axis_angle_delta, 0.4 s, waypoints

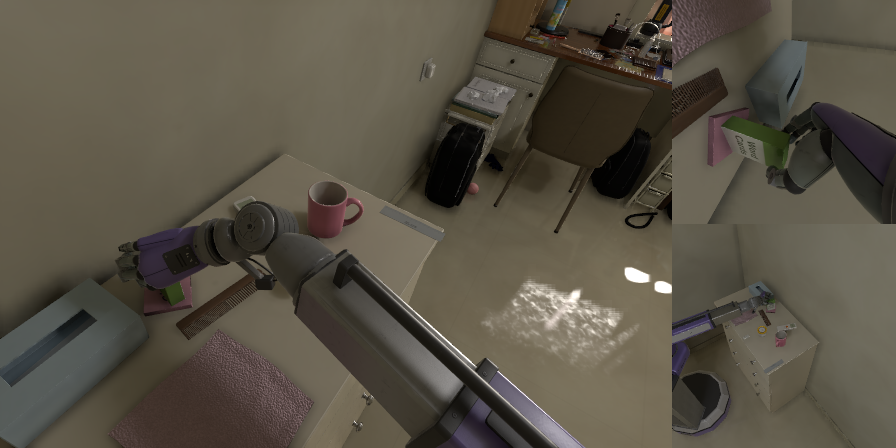R 575 -620 97, 39 -72 -57, 86 51 -5, 46, tips 15 17 122, 21 78 123, 4 78 123, -13 79 119, -28 80 107. Camera 426 -178 602, -21 -68 -70, -97 21 9

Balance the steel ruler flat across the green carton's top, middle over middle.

position: -2.0 1.0 4.7; rotation: 0.45 -0.11 -0.88 3.4; gripper: 6.0; thumb: 0.0 -0.8 0.0; index: 0.0 0.8 0.0; middle: 0.0 0.8 0.0; ring: 0.0 0.8 0.0; little: 0.0 0.8 -0.2
